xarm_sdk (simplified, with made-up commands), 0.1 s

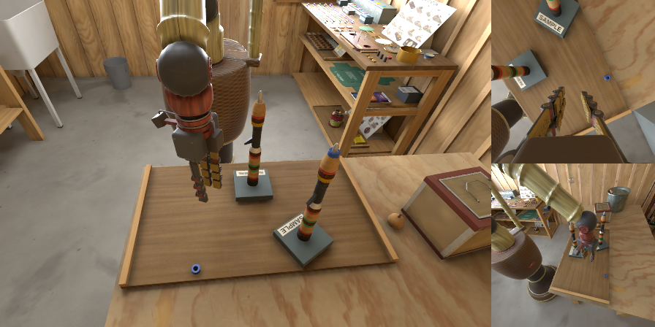R 643 193 166, -1 7 -100, 99 -17 -2, 35. Camera 1018 332 622, -72 -10 -69, -18 98 4
arm.set_servo_cartesian([642.6, 193.5, 165.7, -179.0, -3.7, 80.1])
arm.set_gripper_position(227)

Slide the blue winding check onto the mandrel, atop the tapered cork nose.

arm.set_servo_cartesian([684.9, 195.6, 135.6, -179.6, -3.8, 80.1])
